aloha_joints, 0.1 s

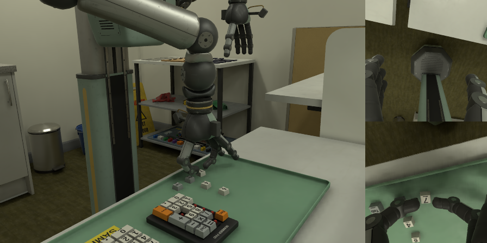R joints 79 53 -103 103 -68 -11 64, 477 -291 16, 1 2 -100, 28 96 3, 18, tips 0 -18 129, 23 100 131, 0 17 131, -23 102 130. L joints 127 27 -110 128 -68 24 -81, 399 96 276, 0 0 -100, 0 -100 0, 126, tips 0 76 145, 23 -74 147, 0 -74 147, -23 -74 147. Torso joints 706. Base. Camera 799 -882 327, -51 81 -27, 85 53 -2
[2.210, 0.478, -1.927, 2.228, -1.189, 0.416, -1.412, 1.00, 0.000, 0.076, 0.145, 0.023, -0.074, 0.147, 0.000, -0.074, 0.147, -0.023, -0.074, 0.147, 1.375, 0.928, -1.803, 1.789, -1.186, -0.192, 1.117, 0.14, 0.000, -0.018, 0.129, 0.023, 0.100, 0.131, 0.000, 0.017, 0.131, -0.023, 0.102, 0.130, 0.706, 0.000, 0.000, 0.000]

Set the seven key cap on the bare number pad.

[2.210, 0.478, -1.927, 2.228, -1.189, 0.416, -1.412, 1.00, 0.000, 0.076, 0.145, 0.023, -0.074, 0.147, 0.000, -0.074, 0.147, -0.023, -0.074, 0.147, 1.369, 0.923, -1.806, 1.780, -1.178, -0.193, 1.097, 0.06, 0.000, -0.014, 0.129, 0.023, 0.103, 0.129, 0.000, 0.012, 0.131, -0.023, 0.102, 0.130, 0.706, 0.000, 0.000, 0.000]
